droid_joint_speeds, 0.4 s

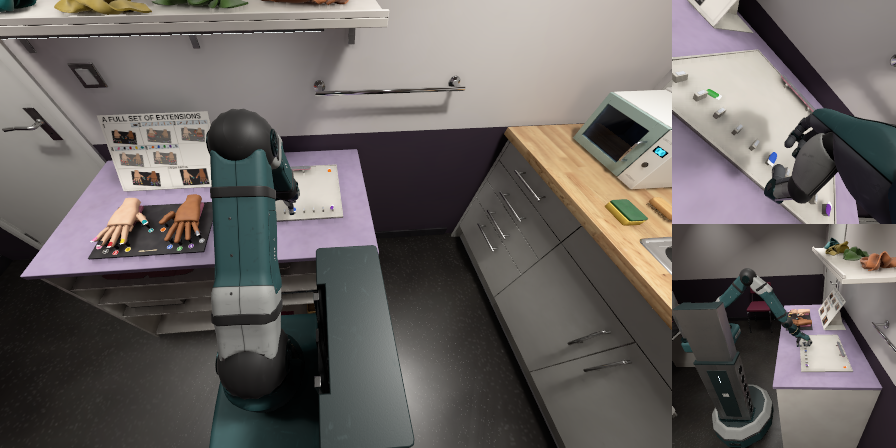R joints 91 41 109 -7 -4, 58 -571 54, -4 0 -100, 3 -100 0, 18, tips 17 23 106, 17 70 108, 6 43 74. Torso joints 656. Base. Head -94 52. Camera -65 97 781, -4 -62 -78, -100 7 0

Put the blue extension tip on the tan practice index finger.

[0.05, 0.09, -0.06, -0.03, 0.00, 0.81, 0.000, 0.000, 0.000, 0.000, 0.000, 0.000, 0.000, 0.000, 0.000, 0.000, 0.000, 0.000, 0.000, 0.00, 0.00]
